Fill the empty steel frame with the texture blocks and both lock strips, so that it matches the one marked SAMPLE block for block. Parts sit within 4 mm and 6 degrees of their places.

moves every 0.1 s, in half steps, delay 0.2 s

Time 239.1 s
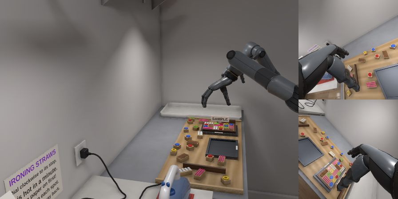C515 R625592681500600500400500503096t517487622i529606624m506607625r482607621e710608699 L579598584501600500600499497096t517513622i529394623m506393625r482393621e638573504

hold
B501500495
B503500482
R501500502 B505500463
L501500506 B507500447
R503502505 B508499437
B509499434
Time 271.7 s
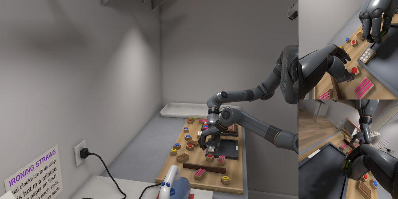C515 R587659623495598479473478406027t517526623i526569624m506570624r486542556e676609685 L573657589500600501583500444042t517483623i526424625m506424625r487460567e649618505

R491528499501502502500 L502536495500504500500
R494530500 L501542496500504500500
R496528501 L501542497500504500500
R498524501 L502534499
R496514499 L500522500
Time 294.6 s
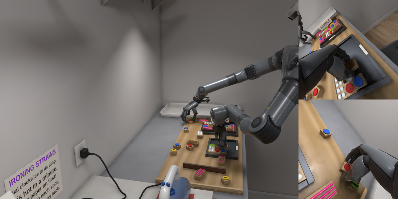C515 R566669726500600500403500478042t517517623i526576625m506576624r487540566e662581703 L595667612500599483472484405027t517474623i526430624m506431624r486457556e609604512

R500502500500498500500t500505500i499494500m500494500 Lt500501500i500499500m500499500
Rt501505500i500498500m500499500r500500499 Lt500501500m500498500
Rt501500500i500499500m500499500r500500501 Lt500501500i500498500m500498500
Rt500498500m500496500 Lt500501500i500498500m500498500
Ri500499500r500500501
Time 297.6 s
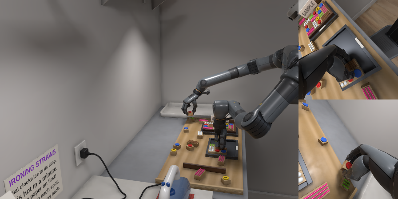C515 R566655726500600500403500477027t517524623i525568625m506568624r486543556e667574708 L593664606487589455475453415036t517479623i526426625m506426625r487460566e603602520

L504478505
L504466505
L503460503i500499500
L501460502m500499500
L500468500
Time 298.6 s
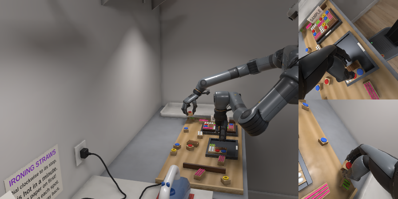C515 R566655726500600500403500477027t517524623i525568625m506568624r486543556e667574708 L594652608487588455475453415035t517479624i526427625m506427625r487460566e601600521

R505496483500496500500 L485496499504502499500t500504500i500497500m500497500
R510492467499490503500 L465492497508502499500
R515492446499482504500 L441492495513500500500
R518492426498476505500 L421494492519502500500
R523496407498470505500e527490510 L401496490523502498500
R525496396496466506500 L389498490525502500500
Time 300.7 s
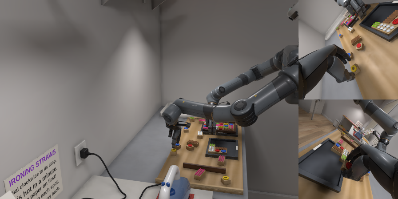C515 R588656635495598479470478407027t517524623i525568625m506568624r486543556e669583704 L530656606488599504470500405042t517483624i526424625m506424625r487460566e593592528

R504510492
R502504499500498500500
hold
hold
hold
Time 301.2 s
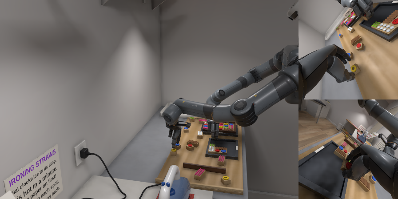C515 R589659630495597477476477406027t517524623i525568625m506568624r486543556e667586702 L530656606488599504470500405042t517483624i526424625m506424625r487460566e593592528

R495508498499502504500 L501512502500496500500
R492518496500502506500 L500524506501490502500
R493528498499502504500 L501536508501488502500
R496532499 L500542506500488500500
R498528501501500502500 L499540504500492500500
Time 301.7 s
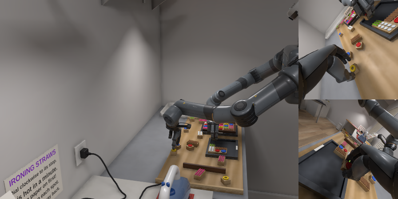C515 R588661629493597477476476406027t517524623i525568625m506568624r486543556e667588701 L530659606488599503474500404042t517483624i526424625m506424625r487460566e594593528

R498522501 L499532503501496502500
R496514501 L501522502
R494508502 L502512499
R494502502
hold
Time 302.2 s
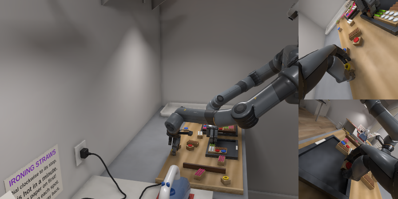C515 R587668630492597477476476406027t517524623i525568625m506568624r486543556e667591699 L529668607487599503480500402042t517483624i526424625m506424625r487460566e595596532

L500500500
Rt501507499i500496499m500497499 Lt500496500i500503500m500503500
Rt500502500i500498500m500499500 Lt500491500i499509500m500509500
Rt500499500i500501500m500501500 Lt500498500i500501500m500501500
Rt500499500i500501500m500501500 Lt500494499i500502499m500503499r500500499
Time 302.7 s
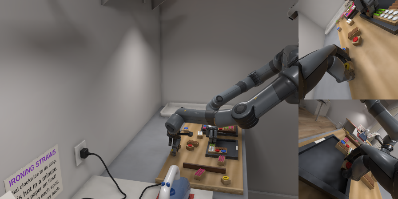C515 R586668630492597477476476406027t517524623i525568625m506568624r486543556e666592698 L530669607487599503480500402039t517481624i526425625m506425625r487460566e596596532

Rt500498500i500502500m500502500 Lt500497500i500504500m500504500r500500501
Rt500497500i500502500m500503500 Li500505500m500505500
Ri500502500 Lt500502500m500499500r500500501
Rt499497500 Lt500497499i500499499m500500499r500500499
Rt499497500 Lt501492498i500500499m500502498r500500497
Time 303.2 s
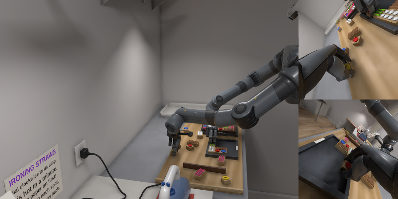C515 R586668630491597477476476406032t517522623i526571625m506571625r486543556e666591698 L530669607487599503480500402029t517476624i526431625m506431625r487460567e596596532

Lt501488498i500502499m500505499
Rt500497500 Lt501491499i500504500r500500497
Lm500505499r500500497
R502500499498500501500t500497500 Lt500492498i500505499m500506498r500500497
R503496503484500503500 L500494500t500490498i500506499m500506498r500500497
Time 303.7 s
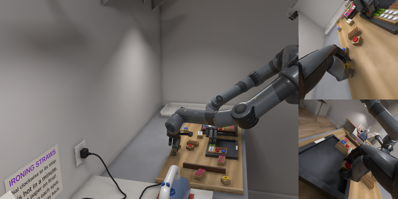C515 R586668630492597477476476406035t517520623i526572625m506572625r486543556e666591698 L530669607487599503480500402028t517474623i526430625m506430625r487460564e596596532

R506492506472502506500 L500486500r500500497
R506488506468502507500t500500501i500501500 L500470500
R506488504470502506500t500502501i500502500m500501500r500499503e520522491 L500456500t501490498r500499497
R501494496482500504500t500503500i500501500r500499505 L500450500
R495498485r500499505 L498452501
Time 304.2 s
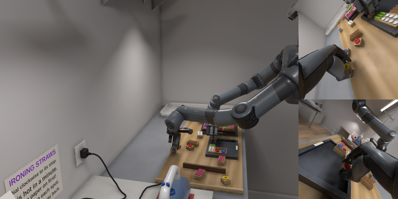C515 R587666631487591459476458413037t517518624i526572625m506572625r486543556e671596697 L530664607487599503480500402027t517474623i526431625m506431624r487460559e595595530

R493498479498500501500r500499505 L498462501r500499499
R493500479r500499505 L500474500
R493500481r500499504 L500488500
R494500483 L500494500
R495500487 L500498500
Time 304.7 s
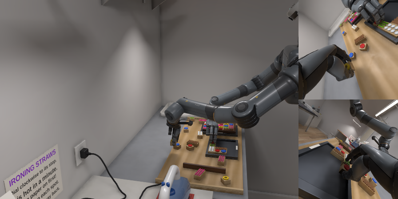C515 R586665627486588454477452415035t517521623i526573625m506573625r487541563e671598695 L530655607487599503480500402027t517474623i526431625m506431624r487458557e594593526

R497500491
hold
Rt500503500
R502500499
R504496505t500504500
R506488506t500505500
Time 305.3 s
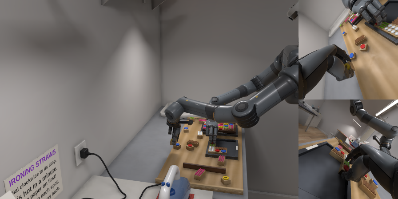C515 R585665624486588455477453415038t517518624i526573625m506573625r487541565e670598694 L530654608487599503480500402027t517474623i526431625m506431624r487458557e594593526

R506478504 L500500500500498500500
R503466503
R503460503t500501500
R501462502t500499500r500500501
R500468500t500498500e498480513
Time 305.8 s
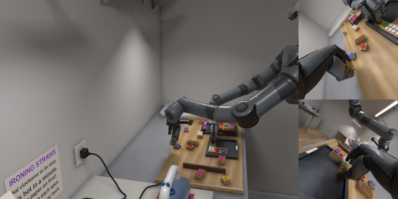C515 R586660625486588454477452415034t517523624i526573625m506573625r487541565e671596697 L529654607487599503481500402027t517474623i526431625m506431624r487458557e594593526

R500480500
R500490500
R500496500
hold
hold
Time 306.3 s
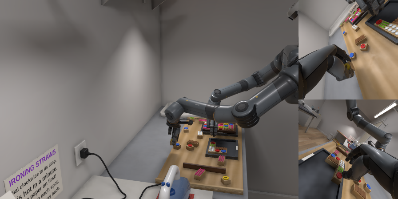C515 R586653625486588455477452415035t517521624i526573625m506573625r487541566e672592700 L529654607487599503481500402027t517474623i526431625m506431624r487458557e594593526

hold
R495496510502508499500t500496500i500503500m500504500 L513494506
R490492525506516498500 L528488513497502499500
R482490540509526497500m500503500 L548488523495502498500
R474492554511534494500 L565490534494502496500e505504490
R468496564514542491500 L578494542492504496500e506506494
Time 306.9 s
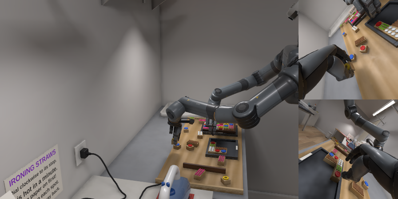C515 R585653627485588456473453416038t517519624i526574625m506575625r487541566e673591701 L531653608487599503480500402027t517474623i526431625m506431624r487458557e595593525

R462498573516548490500 L587498548490504497500e507512502
R461498575514548491500 L589502547490504497500
R462498573512548492500 L586500546492504496500
R461498571511548490500 L586500546492504496500
R459498572511548488500 L591500548492504494500
